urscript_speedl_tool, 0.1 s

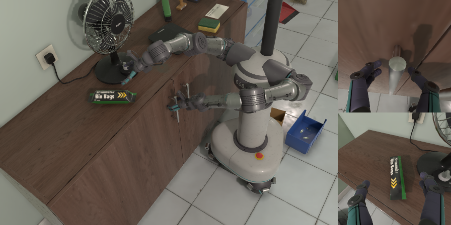R -243 793 893, -80 60 6, 7 0 100, 81, tips 0 -47 96, 8 45 97, -8 45 97. L -86 1044 960, -72 50 48, 55 0 83, 42, tips 0 27 97, 8 -26 97, -8 -26 97. Camera 1728, -7 75 65, 100 10 0

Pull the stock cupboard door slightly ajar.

speedl(in_tool([0.000, 0.000, 0.000, 0.00, 0.00, 0.00]), a=5) # right
rq_move(6) # right
set_thumb([0.000, 0.000, 0.000]) # right
set_index([0.000, 0.000, 0.000]) # right
set_middle([0.000, 0.000, 0.000]) # right
speedl(in_tool([0.016, 0.007, 0.030, 0.02, -0.02, -0.02]), a=5) # left
rq_move(125) # left
set_thumb([0.000, 0.000, 0.000]) # left
set_index([0.000, 0.000, 0.000]) # left
set_middle([0.000, 0.000, 0.000]) # left
